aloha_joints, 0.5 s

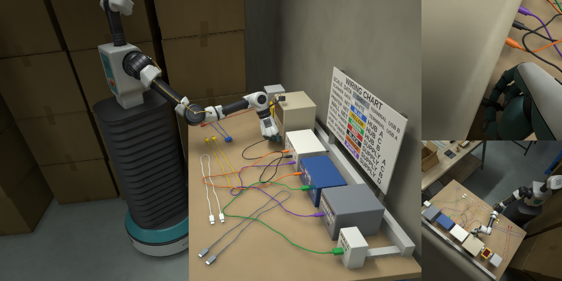R joints 25 40 68 12 -87 115, 464 -622 870, 43 8 -90, -49 -82 -30, 2, tips 18 34 106, 19 57 107, 7 45 63, -10 43 56, -22 42 51. Torso joints 370. Base. Camera -416 -1487 1658, 42 73 -53, 83 -55 -10
[0.438, 0.698, 1.183, 0.213, -1.512, 2.007, 0.02, 0.018, 0.034, 0.106, 0.019, 0.057, 0.107, 0.007, 0.045, 0.063, -0.010, 0.043, 0.056, -0.022, 0.042, 0.051, 0.370, 0.000, 0.000, 0.000]

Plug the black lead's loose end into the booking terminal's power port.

[0.456, 0.693, 1.163, 0.209, -1.505, 2.008, 0.00, 0.019, 0.044, 0.101, 0.021, 0.047, 0.101, 0.007, 0.045, 0.063, -0.010, 0.043, 0.056, -0.021, 0.041, 0.051, 0.370, 0.000, 0.000, 0.000]
